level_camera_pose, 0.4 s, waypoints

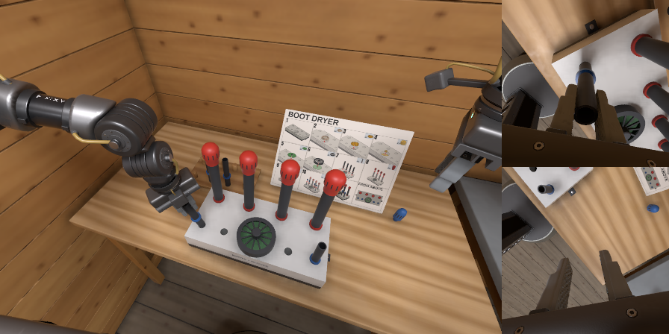R 318 271 237, 1 100 0, 65 0 76, 34. L -171 513 330, 16 98 8, 82 -18 55, 21. Base. Camera 694, 0 73 69, 100 0 0
R579568309501600500565500576034 L457628332516598508582482555021 B500500500

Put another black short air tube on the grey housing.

R580568309501600500565500576034 L460629334506600502583494555000
